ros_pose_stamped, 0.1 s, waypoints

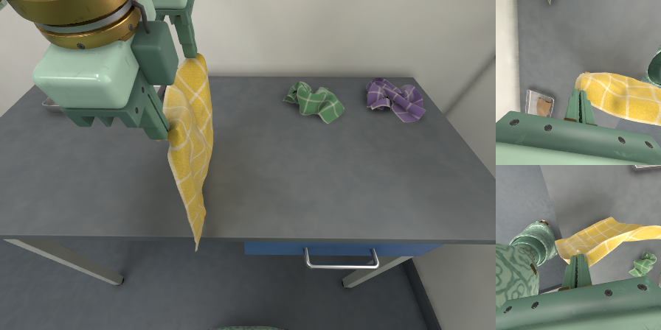R 356 106 1143, 20 1 -98, 98 -2 20, 2. L 566 102 1137, 19 0 -98, -98 1 -19, 2. Base. Head 0 52. Camera 159 0 1322, 61 0 -79, 0 -100 0
right_pose: {position: {x: 0.3562, y: 0.1061, z: 1.1431}, orientation: {x: 0.709, y: 0.699, z: 0.073, w: 0.066}}
right_gripper: {position: 0.0015}
left_pose: {position: {x: 0.5659, y: 0.1019, z: 1.1366}, orientation: {x: -0.699, y: 0.709, z: -0.065, w: 0.068}}
left_gripper: {position: 0.0018}
base: {forward: 0.0000, left: 0.0000, turn_left: 0.000}
head: {pan: -0.002, tilt: 0.908}

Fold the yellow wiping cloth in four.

right_pose: {position: {x: 0.3561, y: 0.0561, z: 1.1031}, orientation: {x: 0.714, y: 0.697, z: 0.053, w: 0.044}}
right_gripper: {position: 0.0000}
left_pose: {position: {x: 0.5658, y: 0.0519, z: 1.0966}, orientation: {x: -0.698, y: 0.713, z: -0.047, w: 0.051}}
left_gripper: {position: 0.0000}
base: {forward: -0.0001, left: 0.0006, turn_left: 0.001}
head: {pan: 0.011, tilt: 0.906}
